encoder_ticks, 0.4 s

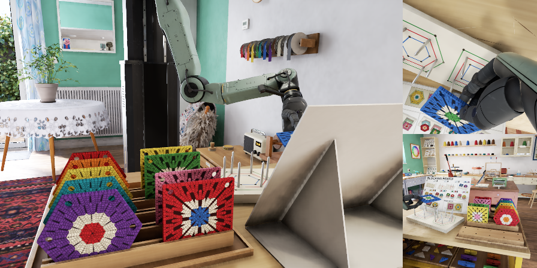R joints -42 11 92 -46 -84 -104, 601 178 149, 83 -56 -6, 2 14 -99, 1, tips 20 45 149, 31 65 150, 8 65 150, -13 51 67. Torso joints 701. Camera 1164 -453 304, -85 48 -20, 49 87 2
1571,2175,3098,1520,1091,869,1,20,45,149,31,65,150,8,65,150,-13,51,67,701

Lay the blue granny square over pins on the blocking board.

1536,2162,3011,1477,1168,845,0,21,57,145,30,60,148,7,59,147,-13,51,68,701
